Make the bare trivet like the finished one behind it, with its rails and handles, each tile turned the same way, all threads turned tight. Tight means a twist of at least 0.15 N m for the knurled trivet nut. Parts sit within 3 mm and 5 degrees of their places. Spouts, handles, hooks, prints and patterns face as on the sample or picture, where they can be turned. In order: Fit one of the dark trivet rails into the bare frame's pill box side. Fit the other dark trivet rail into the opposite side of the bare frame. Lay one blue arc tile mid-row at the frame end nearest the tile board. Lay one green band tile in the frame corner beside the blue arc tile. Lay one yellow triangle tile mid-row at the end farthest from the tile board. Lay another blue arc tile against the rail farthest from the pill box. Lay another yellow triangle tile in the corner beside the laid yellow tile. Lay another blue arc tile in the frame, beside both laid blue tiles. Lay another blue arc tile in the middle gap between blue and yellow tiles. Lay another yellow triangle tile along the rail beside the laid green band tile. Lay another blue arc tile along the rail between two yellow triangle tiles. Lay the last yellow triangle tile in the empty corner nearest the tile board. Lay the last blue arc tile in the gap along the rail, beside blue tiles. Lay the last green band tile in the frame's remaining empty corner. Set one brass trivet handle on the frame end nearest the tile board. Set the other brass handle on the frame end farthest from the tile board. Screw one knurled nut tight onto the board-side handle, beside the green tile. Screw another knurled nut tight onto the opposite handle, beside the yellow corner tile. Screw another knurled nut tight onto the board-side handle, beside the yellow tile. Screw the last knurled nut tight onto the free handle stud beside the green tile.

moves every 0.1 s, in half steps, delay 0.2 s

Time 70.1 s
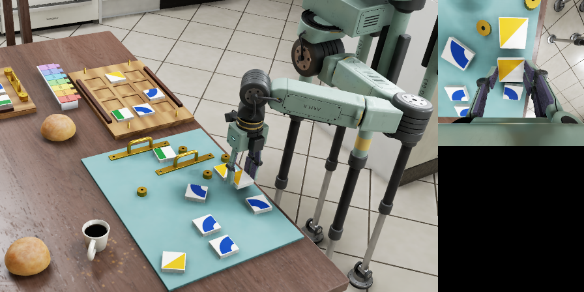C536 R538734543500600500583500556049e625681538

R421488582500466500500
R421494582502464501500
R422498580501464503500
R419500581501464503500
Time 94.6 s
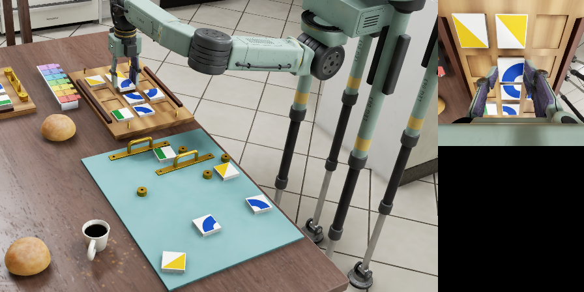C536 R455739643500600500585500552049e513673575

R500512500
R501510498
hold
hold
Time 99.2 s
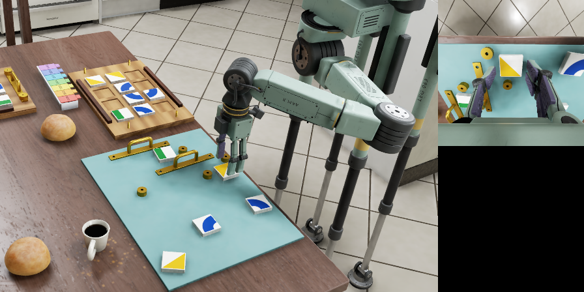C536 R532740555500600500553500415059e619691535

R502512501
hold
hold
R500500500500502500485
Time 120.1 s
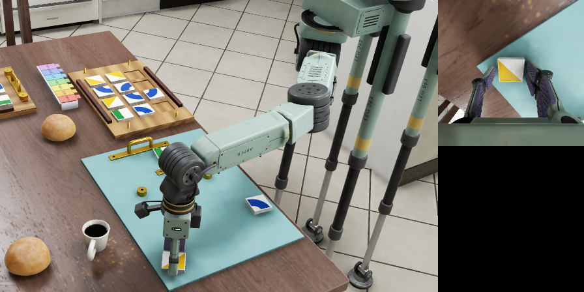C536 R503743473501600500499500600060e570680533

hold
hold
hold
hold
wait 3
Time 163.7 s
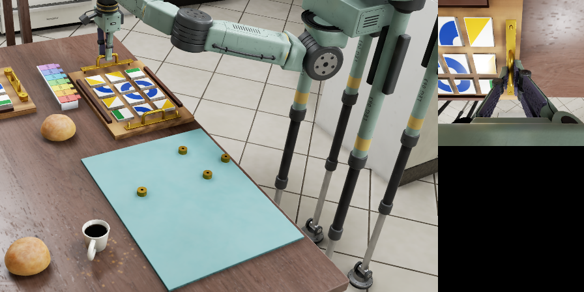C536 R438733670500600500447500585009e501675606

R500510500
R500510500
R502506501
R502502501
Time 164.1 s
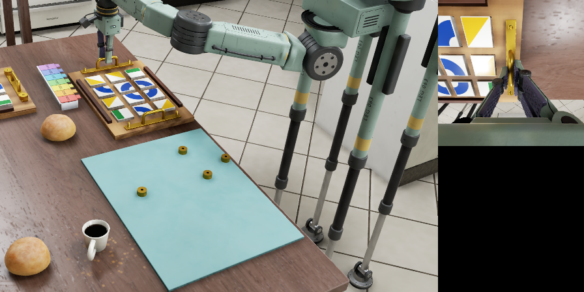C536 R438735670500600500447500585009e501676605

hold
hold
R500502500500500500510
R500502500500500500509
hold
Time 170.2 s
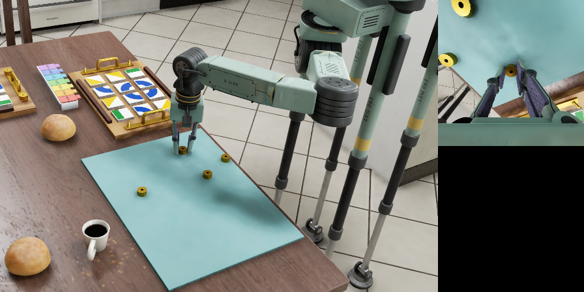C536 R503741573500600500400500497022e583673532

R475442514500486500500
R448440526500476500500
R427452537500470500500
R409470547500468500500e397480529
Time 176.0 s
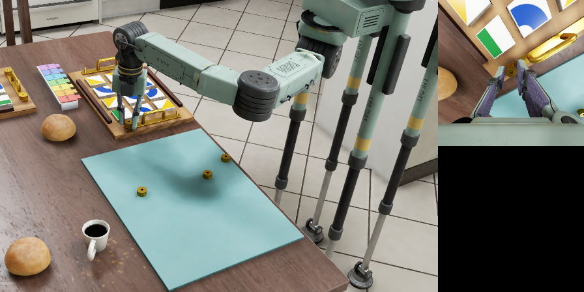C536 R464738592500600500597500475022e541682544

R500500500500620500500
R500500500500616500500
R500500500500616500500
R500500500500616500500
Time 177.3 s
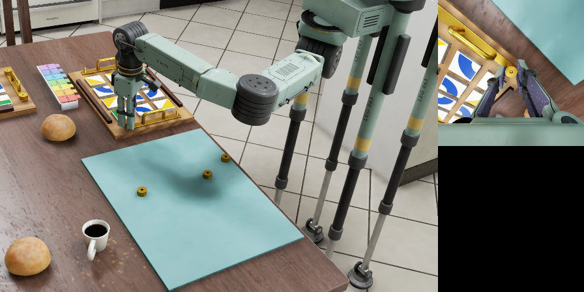C536 R464738592500600500469500405022e541685544

R500500500500412500500
R500500500500392500500
R500500500500382500500
R500500500500382500500
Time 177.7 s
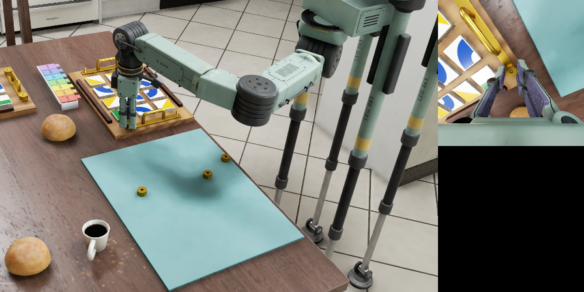C536 R464738592500600500525500403026e541685544

R500500500500382500500
R500500500500382500500
R500500500500382500500
R499500497500384500500e503498499
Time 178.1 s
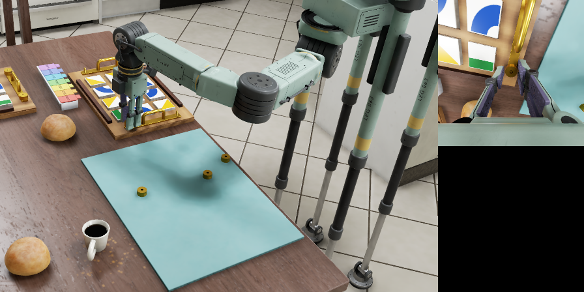C536 R464738592500600500589500454027e541682544

R499500497500384500500
R500500500500382500500
R500500500500384500500
R500500500500384500500
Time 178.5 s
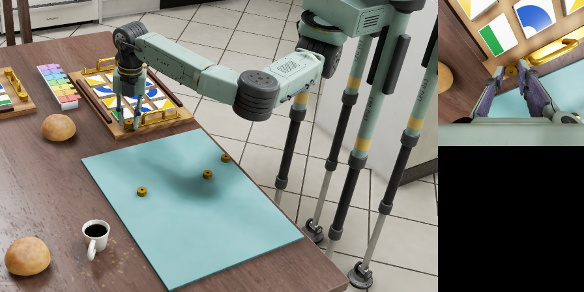C536 R464738592500600500594500535027e541681545

R501500498500384500500
R500500500500384500500
R500500500500382500500e503494499
R500500500500382500500
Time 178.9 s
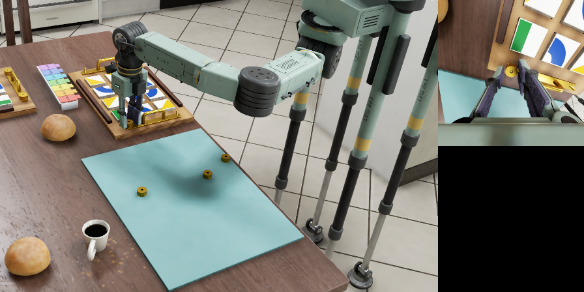C536 R464738592500600500538500593027e541678545

R502500501500382500500
R502500501500384500500
R500500500500382500500
R500500500500382500500
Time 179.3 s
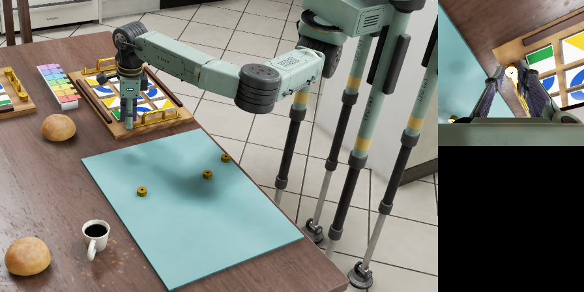C536 R465738592500600500456500590027e542676545

R500500500500382500500
R502500501500384500500
R500500500500384500500
R500500500500384500500e501486503
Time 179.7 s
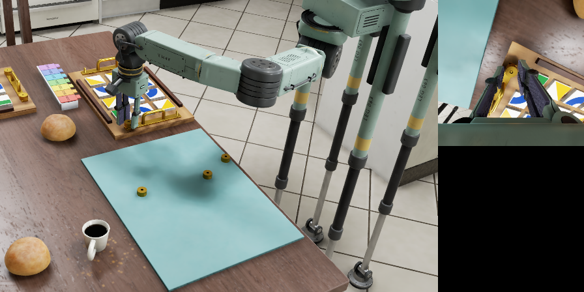C536 R464738592500600500408500538027e542672546

R499500502500400500500
R500500500500424500492
R500498500500484500500
R501498498500542500500
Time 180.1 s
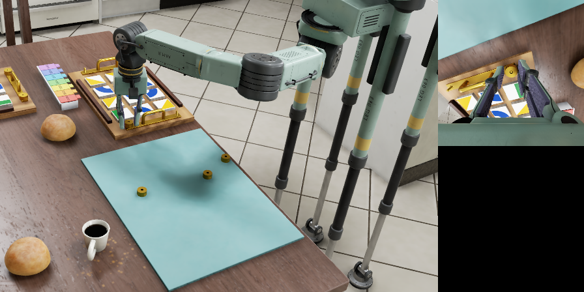C536 R465738592500600500407500464027e542669546

R500500500500586500500
R501500498500608500500
R500500500500616500496
R500500500500618500500
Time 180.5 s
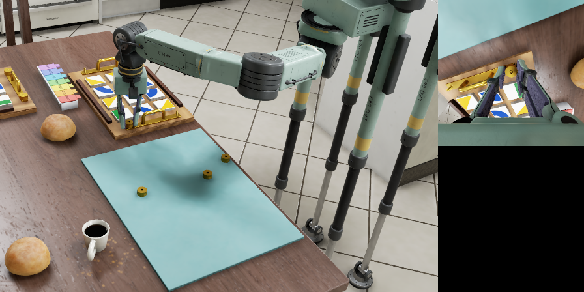C536 R464738592500600500400500506022e542671546

R500500500500618500500e497526497
R501500498500620500500
R501500498500620500500
R500500500500616500500
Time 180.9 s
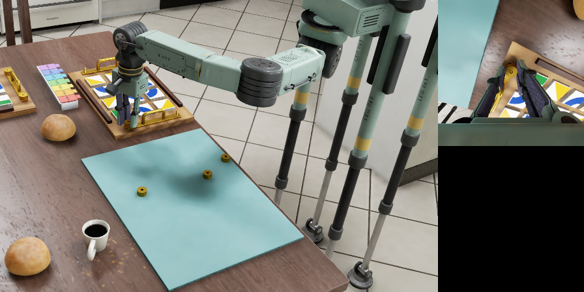C536 R464738592500600500438500579022e542676545

R500500500500616500500
R500500500500618500500
R500500500500616500500
R500500500500616500500
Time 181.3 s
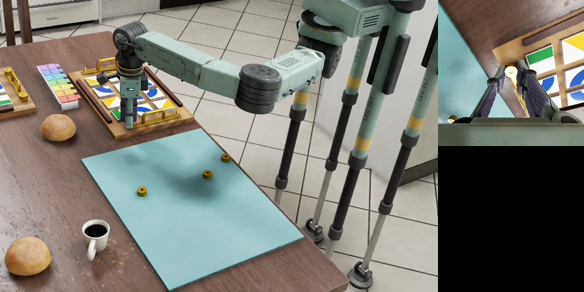C536 R464738592500600500506500600022e541678545

R500500500500618500500
R500500500500618500500
R500500500500618500500
R500500500500616500500
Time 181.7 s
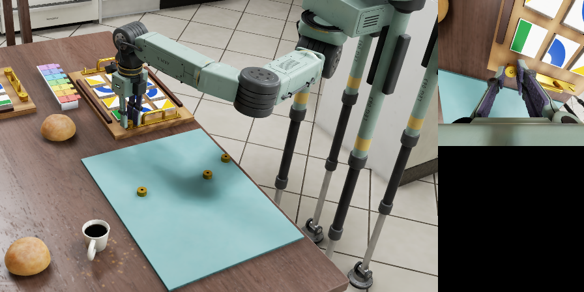C536 R464738592500600500578500562022e541680545

R500500500500618500500
R500500500500618500500e498518499
R500500500500618500500
R500500500500620500500
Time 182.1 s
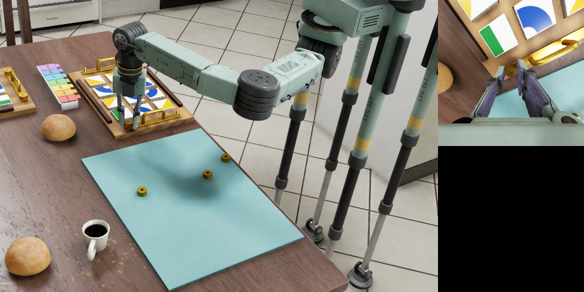C536 R464738592500600500597500475022e541683544

R500500500500618500500
R500500500500616500500
R500500500500616500500
R500500500500614500500
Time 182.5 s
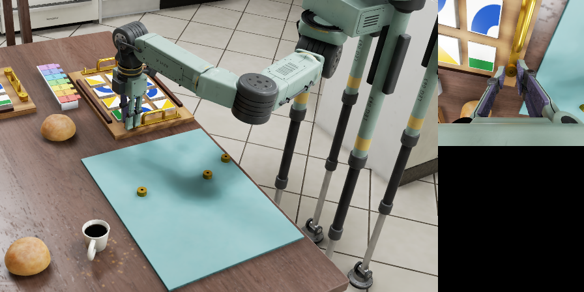C536 R464738592500600500554500416022e541684544

R500500500500602500500
R500500500500582500500
R500500500500550500500
hold
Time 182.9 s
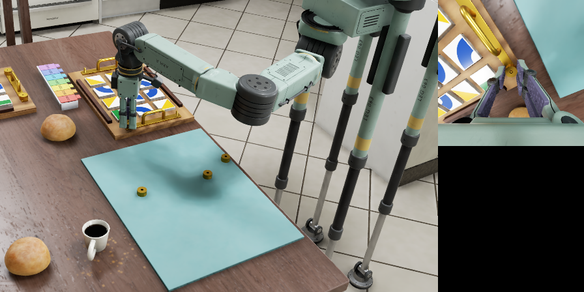C536 R464739592500600500482500402022e540685544

hold
hold
R500500500500470500510
R500500500500438500505
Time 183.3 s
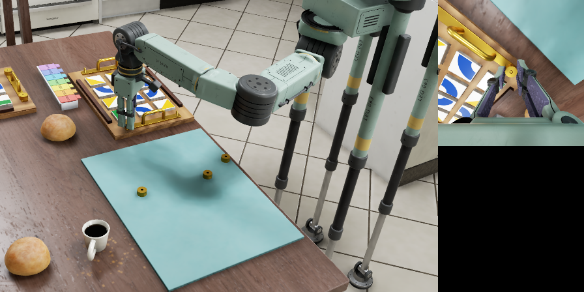C536 R464739592500600500468500405022e540685544

R500500500500408500500e500502500
R500500500500392500500
R500500500500384500500
R500500500500382500500
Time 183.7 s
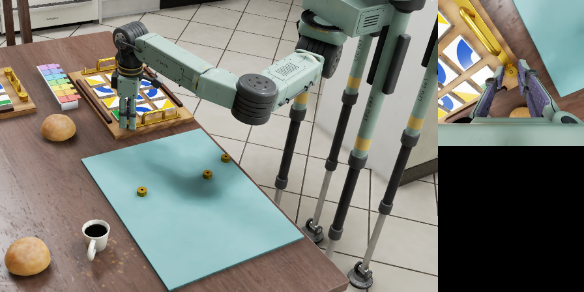C536 R464739592500600500525500403027e540685545

R500500500500382500500
R500500500500382500500
R498500499499380502500
R499500497499382502500
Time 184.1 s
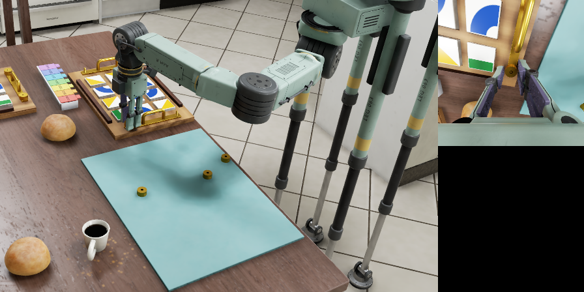C536 R464739592501600500583499444027e541683545

R501500498500384500500e500498500
R500500500502382501500
R500500500502382501500
R501500498500382500500
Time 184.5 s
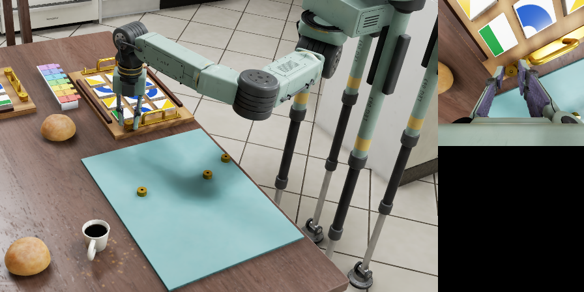C536 R464738592500600500597500524027e541682545

R500500500500384500500
R500500500500384500500
R500500500500382500500
R500500500500382500500
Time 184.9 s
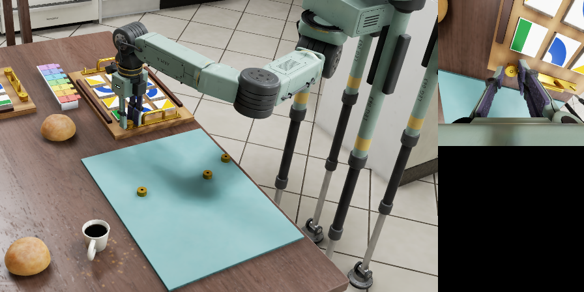C536 R464739592500600500547500588027e541679545

R502500501500380500500
R502500501500382500500e502490501
R500500500500382500500
R500500500500384500500
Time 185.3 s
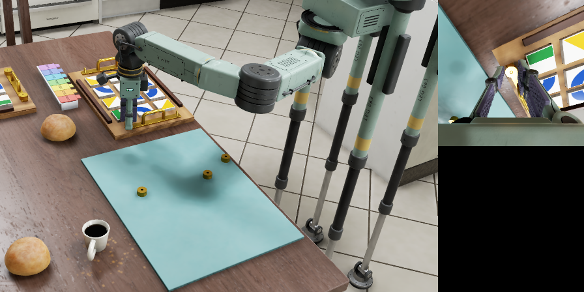C536 R465739592500600500456500590027e542676545

R500498500500384500500
R502500501500384500500
R502500501500382500500
R500500500500384500500e501488503
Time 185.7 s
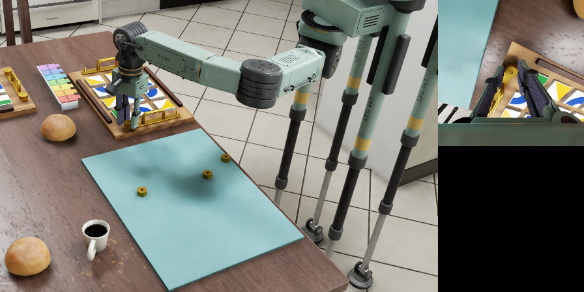C536 R465739592500600500404500528027e542673545

R500500500500400500500
R499500502500424500492
R500500500500482500500
R500500500500540500500
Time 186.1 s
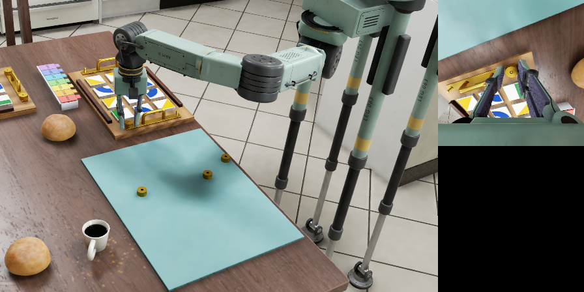C536 R465739592500600500409500460026e542670546

R501500498500586500500
R501500498500610500500
R501500498500616500495
R501500498500616500500
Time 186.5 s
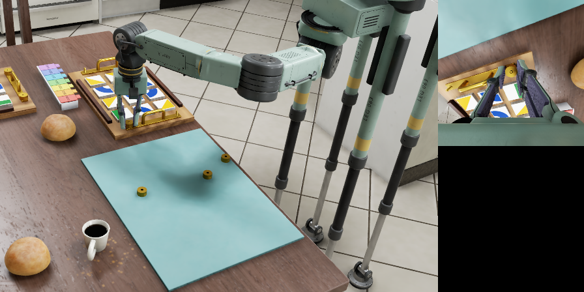C536 R464739592500600500400500497022e542672546

R500500500500616500500
R500500500500620500500
R500500500500620500500
R500500500500618500500e496520498
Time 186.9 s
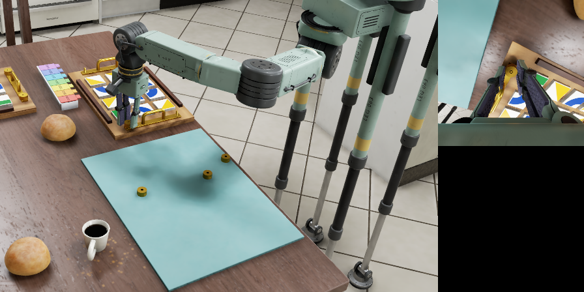C536 R464739592500600500438500578022e542675545

R501500498500616500500
R500500500500616500500
R500500500500616500500
R500500500500616500500
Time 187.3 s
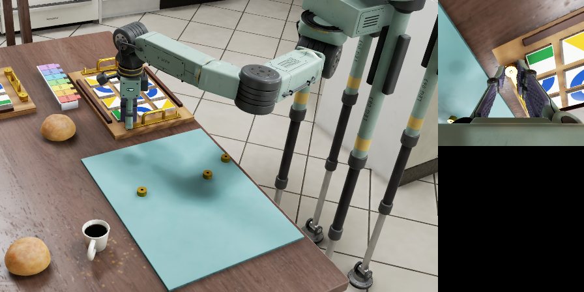C536 R464739592500600500517500599022e541679545

R500500500500618500500
R500500500500616500500
R500500500500616500500
R500500500500618500500
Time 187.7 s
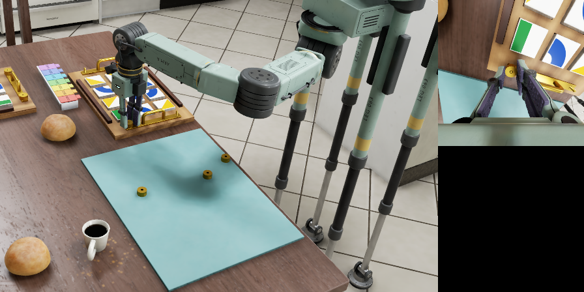C536 R464739592500600500584500554022e541681544

R500500500500616500500
R500500500500618500500e501514498
R500500500500616500500
R500500500500620500500
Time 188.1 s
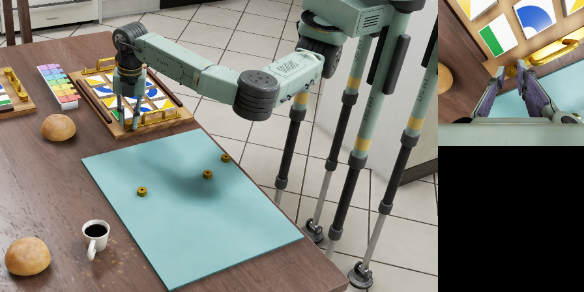C536 R464739592500600500599500485022e541683544

R502500501500620500500
R502500501500616500500
R502500501500618500500
R500500500500616500500
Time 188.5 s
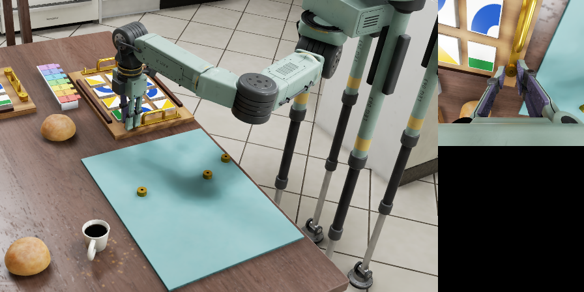C536 R464739592500600500555500416022e541684544

R500500500500604500500
R501500498500580500500
R501500498500548500500
R500500500500520500500
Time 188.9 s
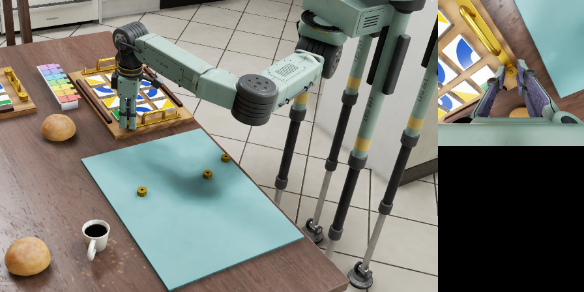C536 R464739592500600500482500402022e541685544

hold
hold
R500500500500470500510
R500500500500436500505e500502500
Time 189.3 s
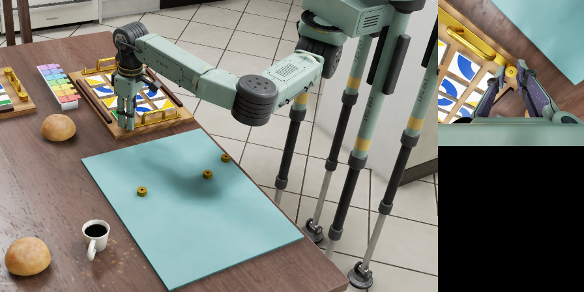C536 R464739592500600500468500405022e541685544

R500500500500406500500
R500500500500392500500
R500500500500386500500
R500500500500382500500
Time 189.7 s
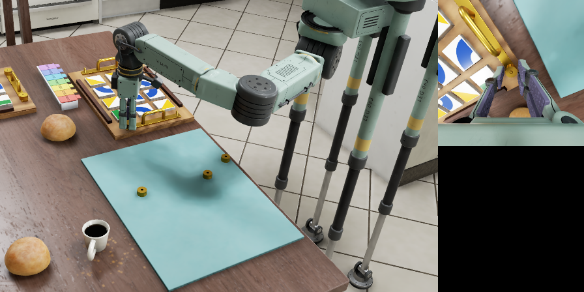C536 R464739592500600500515500401027e541685545

R500500500500382500500e500496500
R500500500500384500500
R500500500500382500500
R500500500500382500500
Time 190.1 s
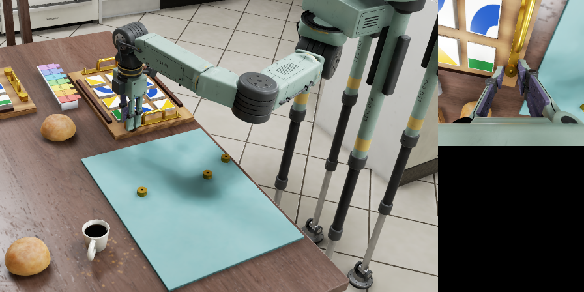C536 R464739592501600500583499445027e541683545

R499498497499382502500
R499500497499380502500e503494499
R500500500500384500500
R500502500500380500500
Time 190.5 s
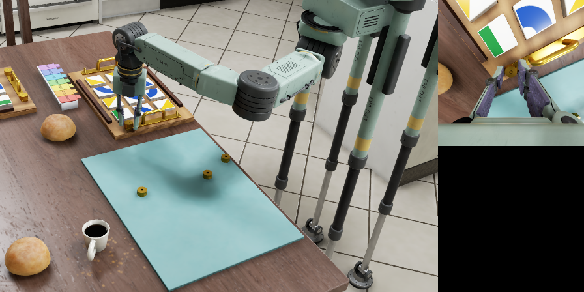C536 R464739592500600500594500534027e541681544

R500500500500382500500
R502500501500384500500
R500498500500382500500
R500500500500382500500e503494499
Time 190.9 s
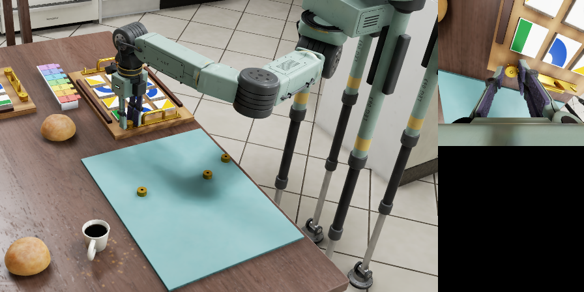C536 R464739592500600500547500588027e541679545

R501500498500380500500
R503500499500382500500
R500500500500384500500
R499500502500384500500
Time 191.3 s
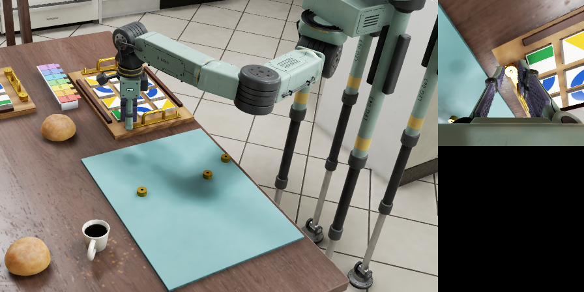C536 R464739592500600500465500594027e541677545

R500500500500380500500
R502500501500384500500
R500500500500382500500
R499500502500384500500e501488503
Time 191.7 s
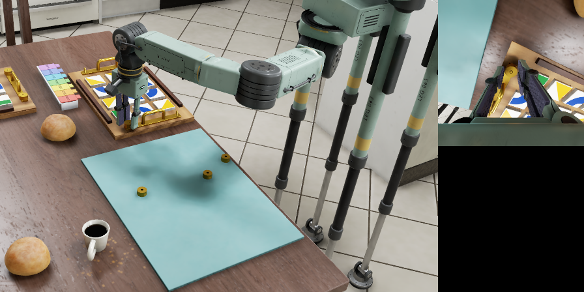C536 R465739592501600500408500538027e542674545

R500500500500398500500
R500500500500422500492
R500498500500482500500
R500500500500542500500
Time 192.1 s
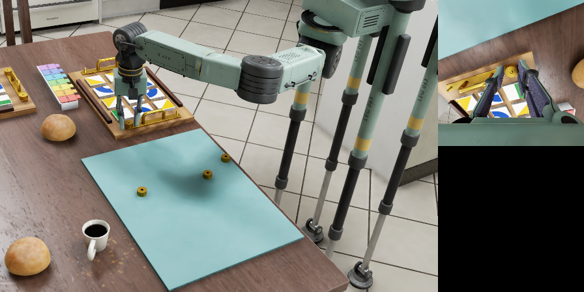C536 R465739592500600500409500459026e542671546

R500500500500588500500
R500500500500608500500
R500500500500616500495
R500500500500616500500
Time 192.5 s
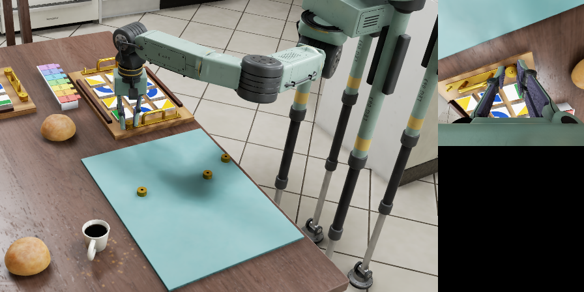C536 R464739592500600500400500507022e542673546

R500500500500616500500
R500500500500620500500e500522496
R500500500500618500500
R500500500500616500500
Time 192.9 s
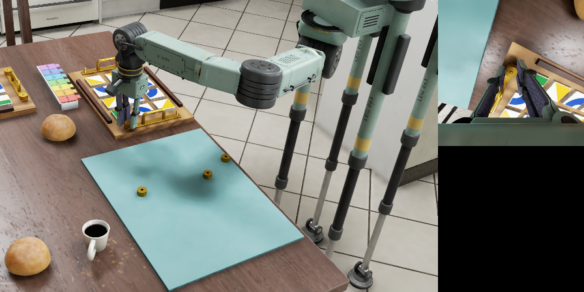C536 R464739592500600500438500579022e541676545

R500500500500618500500
R502500501500618500500
R502500501500618500500
R501500498500618500500
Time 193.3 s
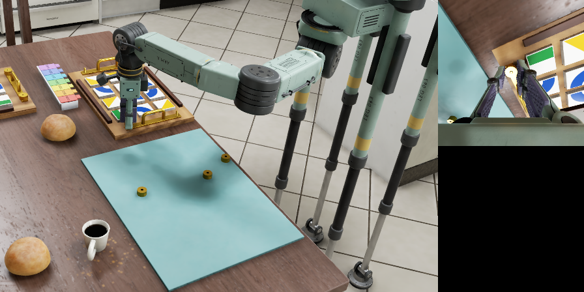C536 R464739592500600500506500600022e541679545

R501500498500620500500
R500500500500618500500e498516499
R500500500498616499500
R500500500498618499500
